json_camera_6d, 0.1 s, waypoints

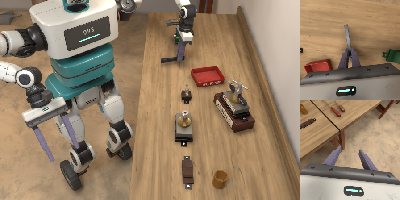R -279 166 993, 35 91 22, -80 41 -44, 75. L 154 -223 1606, -11 73 67, -20 -68 71, 12. Base. Camera 979, 1 -73 -69
{"right": {"position": [-0.279, 0.166, 0.993], "rotation": [0.495, 0.018, -0.869, -0.795, 0.413, -0.444], "gripper": 0.075}, "left": {"position": [0.154, -0.223, 1.606], "rotation": [-0.974, 0.062, -0.219, -0.202, -0.677, 0.707], "gripper": 0.012}, "base": [0.000, 0.000, 0.000]}

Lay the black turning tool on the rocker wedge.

{"right": {"position": [-0.280, 0.167, 0.993], "rotation": [0.488, 0.016, -0.872, -0.798, 0.412, -0.440], "gripper": 0.075}, "left": {"position": [0.153, -0.204, 1.558], "rotation": [-0.914, 0.185, -0.360, -0.391, -0.636, 0.665], "gripper": 0.000}, "base": [0.000, 0.000, 0.000]}
